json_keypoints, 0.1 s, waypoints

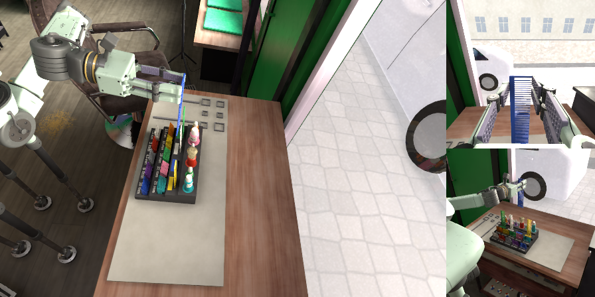R 705 -15 424, 100 -4 -6, -4 -100 0, 40. Base. Camera 767 -429 798, 11 57 -81, 99 4 16
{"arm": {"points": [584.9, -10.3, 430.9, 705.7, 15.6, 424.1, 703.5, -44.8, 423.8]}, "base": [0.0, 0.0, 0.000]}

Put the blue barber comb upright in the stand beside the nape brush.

{"arm": {"points": [575.2, -12.3, 424.9, 695.0, 15.3, 424.0, 695.3, -38.2, 423.8]}, "base": [-0.8, -0.1, 0.000]}
